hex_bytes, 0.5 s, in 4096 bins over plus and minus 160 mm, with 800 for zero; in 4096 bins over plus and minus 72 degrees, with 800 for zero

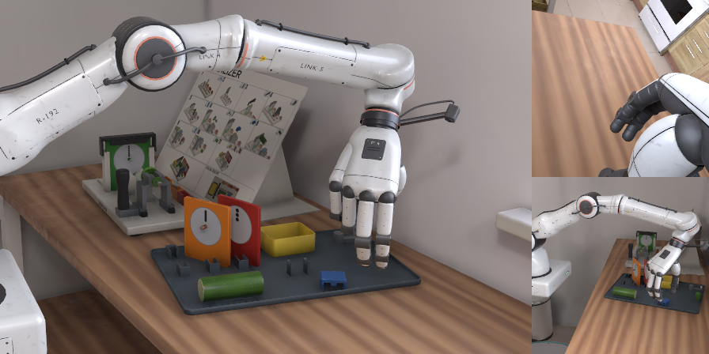R 194 513 1320, 2 99 11, -30 11 -95, 51, tips 21 30 177, 34 103 178, 9 103 178, -14 57 93, -30 55 84. Base. Camera 1450, 1 29 96, 100 -2 0

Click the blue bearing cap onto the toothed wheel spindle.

6F271588C86086EA289F2800800800800800800800800800800800800800800800800800800
